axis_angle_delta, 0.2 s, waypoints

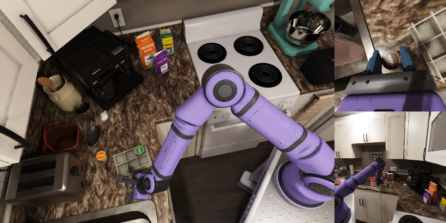R 796 335 52, 54 38 -75, 58 -81 0, 46. Camera 523 328 950, 35 -37 -86, -82 -57 -8

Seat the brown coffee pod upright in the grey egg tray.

position: 0.8 -0.4 2.8; rotation: -0.24 -0.34 -0.91 1.1; gripper: 4.1
